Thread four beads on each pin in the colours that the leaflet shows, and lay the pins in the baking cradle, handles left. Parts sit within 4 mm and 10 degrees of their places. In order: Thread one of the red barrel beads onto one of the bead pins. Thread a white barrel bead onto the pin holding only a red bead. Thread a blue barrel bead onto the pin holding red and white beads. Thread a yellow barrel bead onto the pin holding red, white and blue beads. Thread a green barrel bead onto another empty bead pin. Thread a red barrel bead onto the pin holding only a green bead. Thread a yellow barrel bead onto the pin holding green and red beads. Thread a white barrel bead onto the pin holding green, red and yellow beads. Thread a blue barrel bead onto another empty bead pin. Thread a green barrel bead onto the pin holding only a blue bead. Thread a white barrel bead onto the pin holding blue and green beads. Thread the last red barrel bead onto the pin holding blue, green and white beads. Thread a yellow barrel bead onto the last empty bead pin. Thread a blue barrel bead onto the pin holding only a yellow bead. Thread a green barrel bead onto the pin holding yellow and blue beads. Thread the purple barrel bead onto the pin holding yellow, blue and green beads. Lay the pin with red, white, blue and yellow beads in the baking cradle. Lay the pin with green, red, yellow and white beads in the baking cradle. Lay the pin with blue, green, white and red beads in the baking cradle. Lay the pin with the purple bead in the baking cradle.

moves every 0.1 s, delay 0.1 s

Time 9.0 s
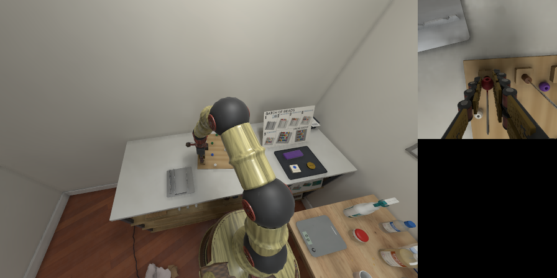C551 R490716383500600500499500600020e517564324 E489550

hold
hold
R501498499
hold
hold
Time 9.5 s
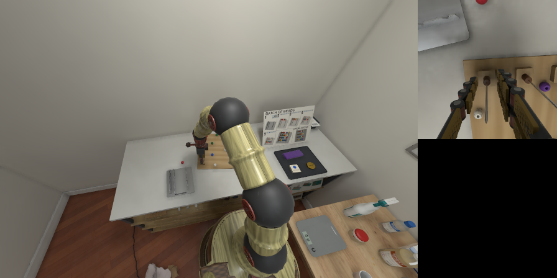C551 R490717383500600500499500600036e517564324 E489550

hold
hold
R502497499
hold
hold
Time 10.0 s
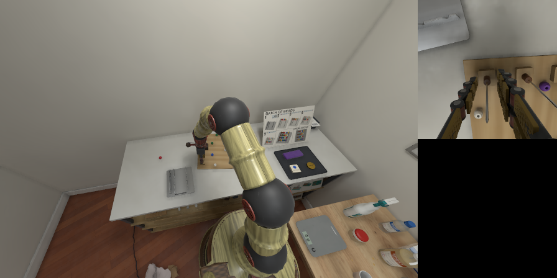C551 R491716383500600500499500600036e517564324 E489550

hold
hold
hold
hold
hold
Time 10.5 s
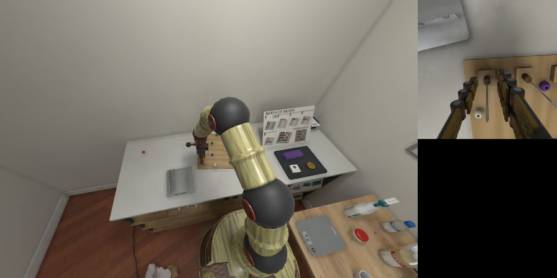C551 R491716383500600500499500600036e517564324 E489550

hold
hold
hold
hold
hold
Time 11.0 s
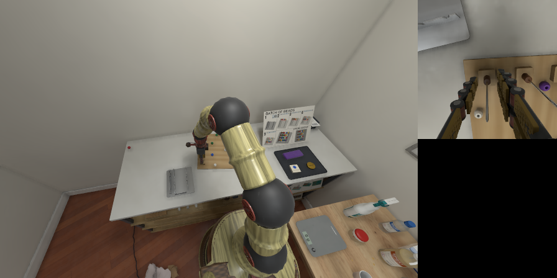C551 R491716383500600500499500600036e517564324 E489550

hold
hold
hold
hold
hold
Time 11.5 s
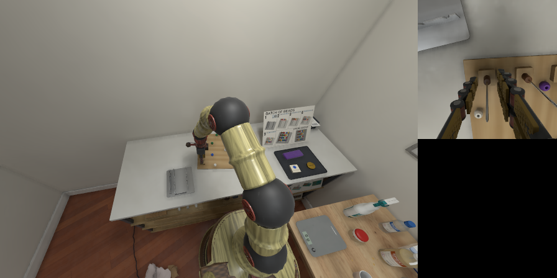C551 R491716383500600500499500600036e517564324 E489550

hold
hold
hold
hold
hold
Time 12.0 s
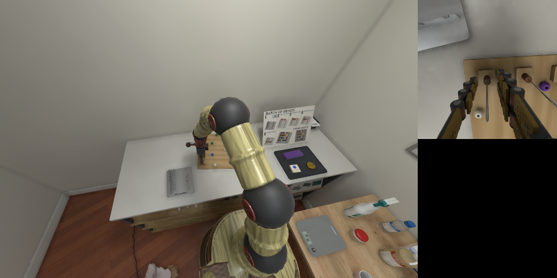C551 R491716383500600500499500600036e517564324 E489550

hold
hold
hold
hold
hold
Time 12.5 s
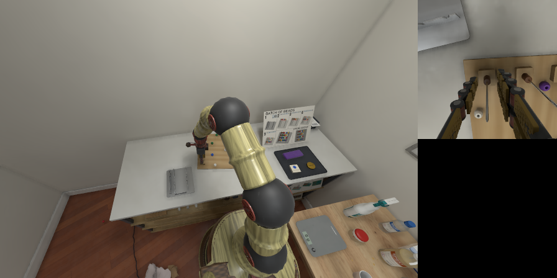C551 R491716383500600500499500600036e517564324 E489550

hold
hold
hold
hold
hold
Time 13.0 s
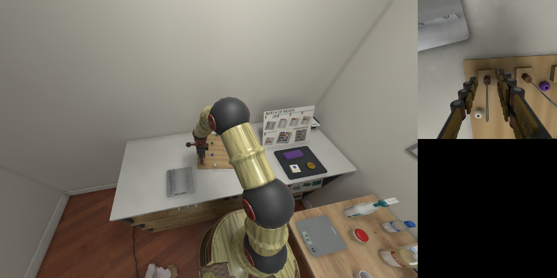C551 R491716383500600500499500600036e517564324 E489550

hold
hold
hold
hold
hold
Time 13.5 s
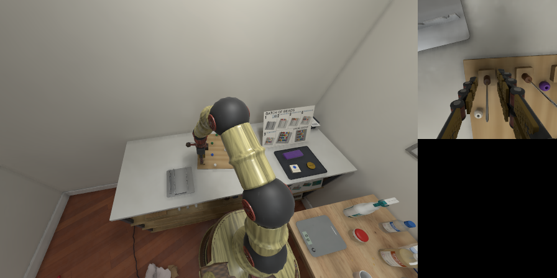C551 R491716383500600500499500600036e517564324 E489550

hold
hold
hold
hold
hold
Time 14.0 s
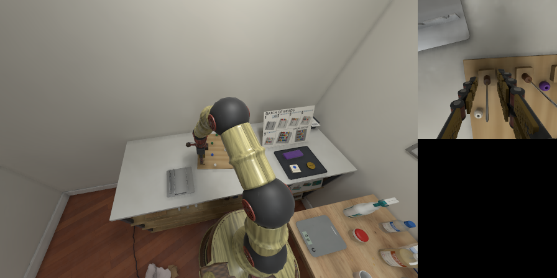C551 R491716383500600500499500600036e517564324 E489550

hold
hold
hold
hold
hold
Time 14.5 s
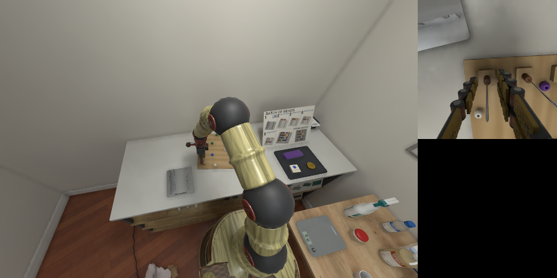C551 R491716383500600500499500600036e517564324 E489550

hold
hold
hold
hold
hold
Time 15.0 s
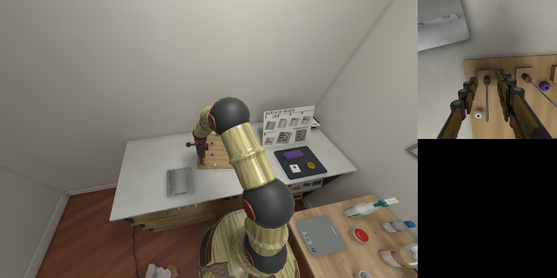C551 R491716383500600500499500600036e517564324 E489550

hold
hold
hold
hold
hold
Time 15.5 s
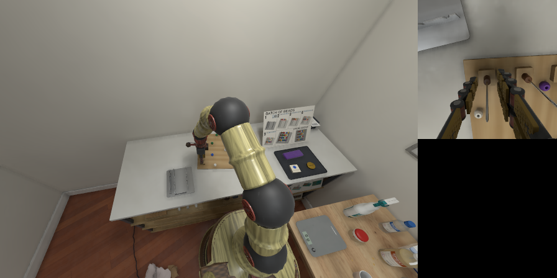C551 R491716383500600500499500600036e517564324 E489550

hold
hold
hold
hold
hold
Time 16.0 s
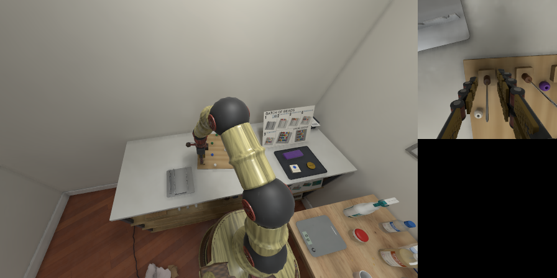C551 R491716383500600500499500600036e517564324 E489550

hold
hold
hold
hold
hold
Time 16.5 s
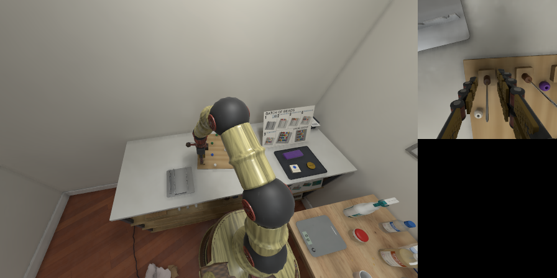C551 R491716383500600500499500600036e517564324 E489550

hold
hold
hold
hold
hold
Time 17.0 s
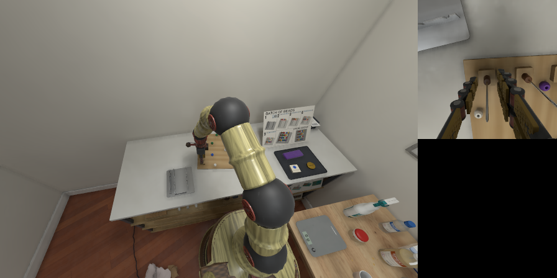C551 R491716383500600500499500600036e517564324 E489550

hold
hold
hold
hold
hold
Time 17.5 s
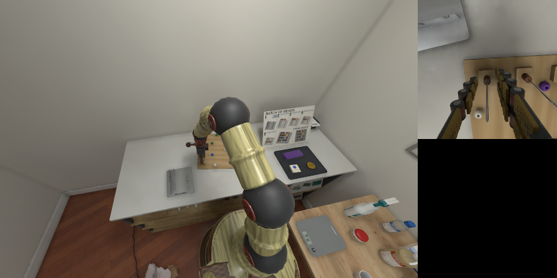C551 R491716383500600500499500600036e517564324 E489550

hold
hold
hold
hold
hold
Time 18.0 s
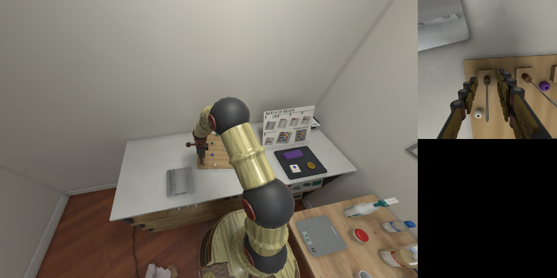C551 R491716383500600500499500600036e517564324 E489550

hold
hold
hold
E505500
E521502
E547503
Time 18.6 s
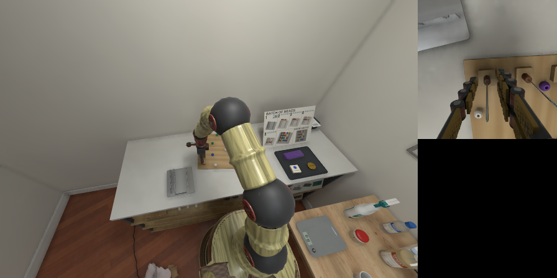C551 R492716384500600500500500600036e518564324 E490550

E577506
E607508
E631510
E649511
E660511
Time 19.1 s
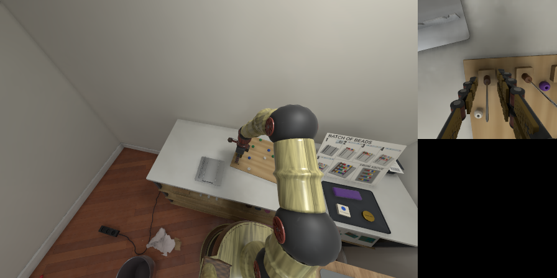C553 R564716371500600500548500588036e559563306 E518553

E663512
E658511
E644510
E623509
E596507
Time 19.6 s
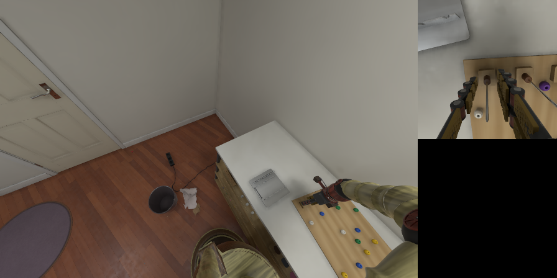C556 R645715280500600499597500523036e593562241 E566556

E565505
hold
hold
hold
hold
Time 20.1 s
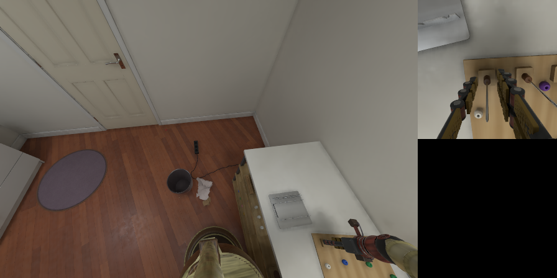C557 R652715238500600500600500494036e591562216 E583557

hold
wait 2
R499493499
R499487499
R499482499
R499480499
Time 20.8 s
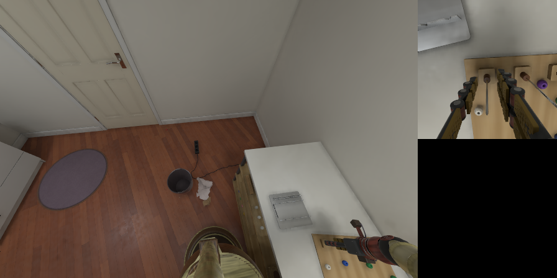C557 R652711238500600500600500494036e589561215 E583557

R499479499
R499478499500499500500
R499479499500492500500
R499478499500485500500
R499479499500482500500
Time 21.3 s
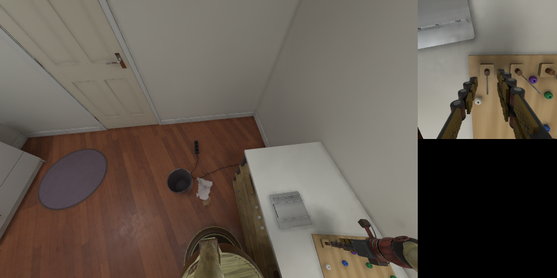C557 R652701238500600500600500502036e584555213 E583557

R499479499500481500500
R499479499500481500500
R499479499500482500500
R499478499500482500500
R498478499500482500500
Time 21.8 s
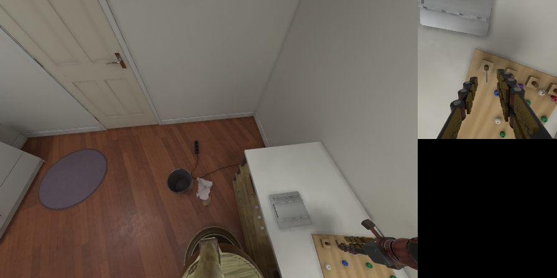C557 R652690238501600500593499536036e579550211 E583557

R494480498500482501500
R490482498500482500500
R486485498499481500500
R482488497499481500500
R481493497500482500500
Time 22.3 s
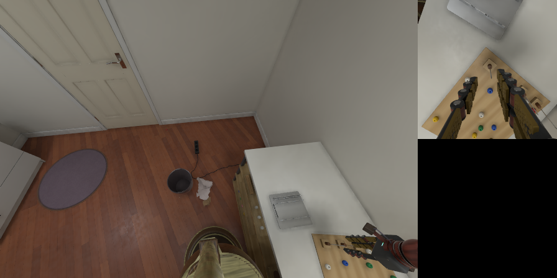C557 R647681238501600500575500566036e572545209 E583557

R480496497500482501500
R480497497500482501500
R480497497500482500500
R479498497500482500500
R479497497500482500500
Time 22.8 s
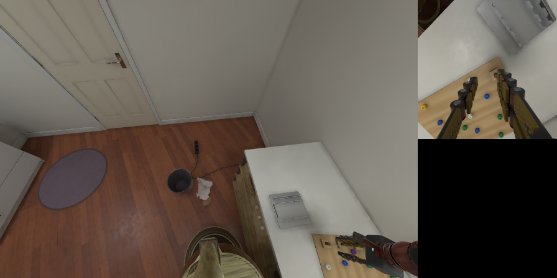C557 R637680236501600500548500588036e564541207 E583557

R480497497500482500500
R479498497500481501500
R479498497500481501500
R480497497500482500500
R480497497500482500500
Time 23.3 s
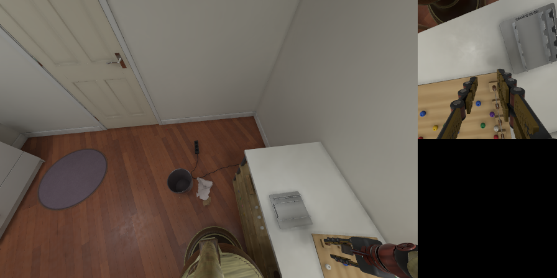C557 R626679235500600500514500599036e556538205 E583557

R479497498499482500500
R479498497499482500500
R480498497500482500500
R480497497500481501500
R480497497500481501500
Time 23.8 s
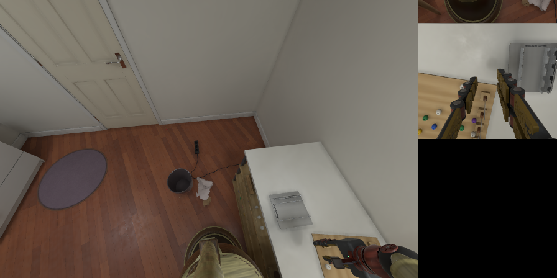C557 R616679234501600500480500598036e549535202 E583557

R484498498500482500500
R488498498500483500500
R493498498500490500500
hold
R499499499500500501500
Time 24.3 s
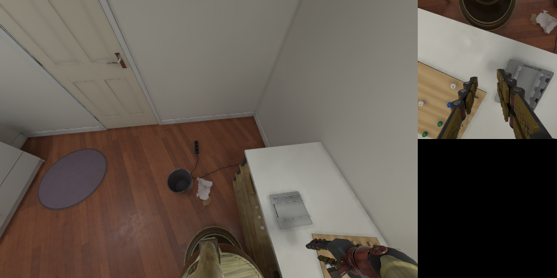C557 R610678234501600500454501589036e543534201 E583557

hold
R499498499500500500500
R499498499 E502501
E518505
E548513
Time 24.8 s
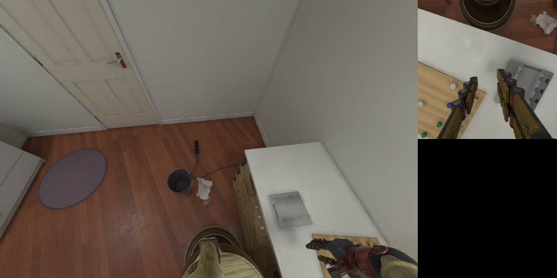C557 R610678233500600500455500589036e543534201 E583557

E581523
E607531
E617534
E608531
E582523
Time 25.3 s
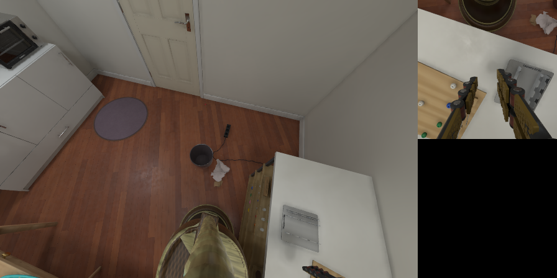C565 R597677187500600500500500600036e523532188 E610565

hold
hold
hold
hold
hold
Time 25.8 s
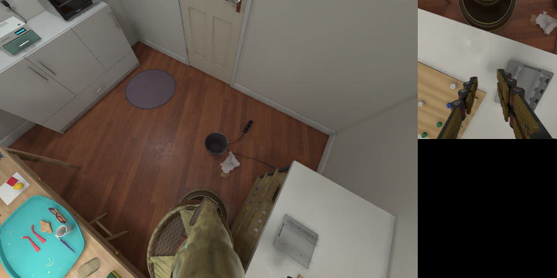C569 R583676169500600500522500597036e511532186 E623569

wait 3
B496501500
B492503500
B487505500
B482507500
B477509501
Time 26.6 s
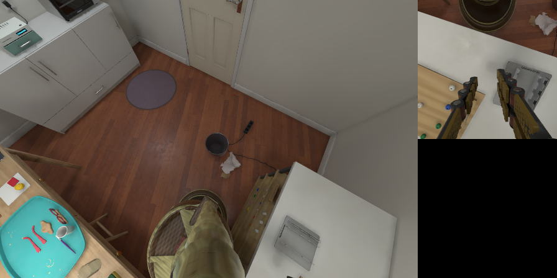C569 R583676169500600500522500597036e510532187 E623569

B472511501
B468512500
B464513500
B460515501
B456517501
